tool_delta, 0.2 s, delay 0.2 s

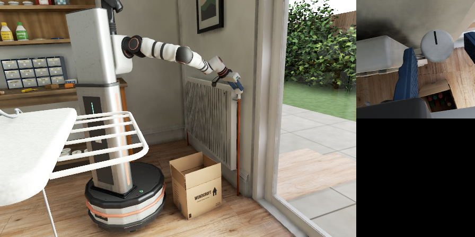R 341 219 1391, 59 76 25, 39 0 -92, 59. Camera 990, -2 28 96, 100 6 0

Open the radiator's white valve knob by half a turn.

R496504511511499487495
